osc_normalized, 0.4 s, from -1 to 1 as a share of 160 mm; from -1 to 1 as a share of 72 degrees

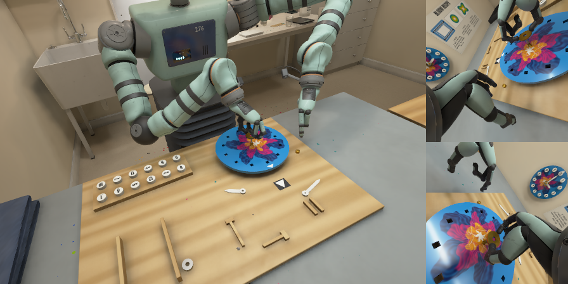R 461 35 71, 0 0 -100, 94 33 0, 15, tips 14 20 91, 14 57 92, 6 37 54. L 490 192 68, 0 0 -100, -77 64 0, 48, tips 13 2 103, 12 -80 105, 5 -37 62. Base. Camera 915 -239 480, -74 25 -62, 40 91 -10

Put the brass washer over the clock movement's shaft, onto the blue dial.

[-0.002, 0.020, -0.009, 0.000, 0.000, 0.000, 1.00, 0.000, 0.000, 0.000, 0.000, 0.000, 0.000, 0.000, 0.000, 0.000, 0.000, 0.000, 0.000, 0.000, 0.000, 0.000, -0.19, 0.000, 0.000, 0.000, 0.000, 0.000, 0.000, 0.000, 0.000, 0.000, 0.000, 0.000, 0.000]
